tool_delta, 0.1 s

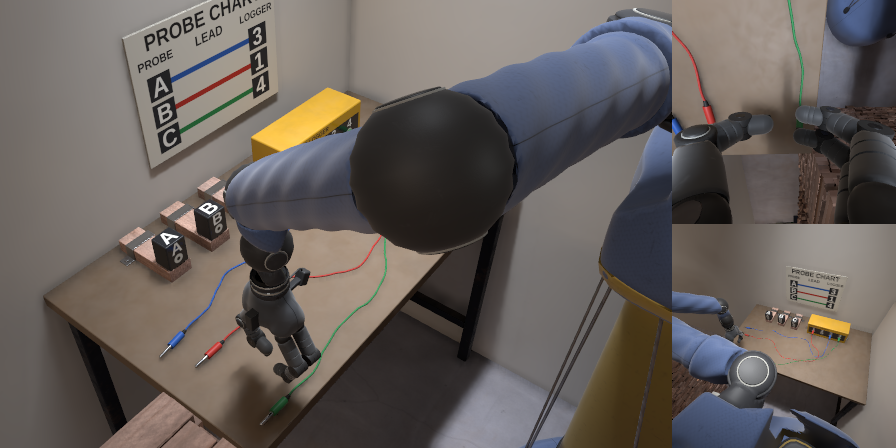R -88 903 677, 1 100 -1, 75 -1 -66, 25, tips 0 -24 159, 15 23 160, -15 23 160. Base. Camera 979, 1 66 75, 100 -1 0

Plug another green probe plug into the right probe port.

R485529521500500493500t500500500m500500500 B500500500
